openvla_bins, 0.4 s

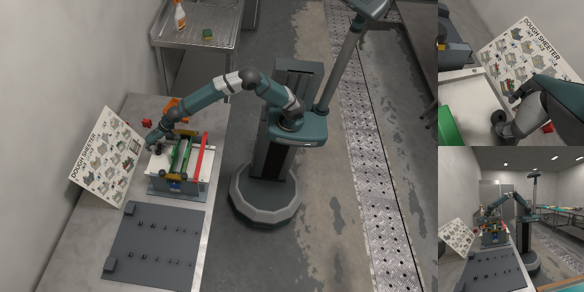R -306 13 1416, -2 58 81, -97 17 -15, 30, tips 15 16 125, 15 78 125, 6 44 74. Base. Camera 1305, 2 -59 -80

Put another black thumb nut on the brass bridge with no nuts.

129 133 138 129 128 128 76 128 130 128 128 126 128 128 128 128 128 128 128
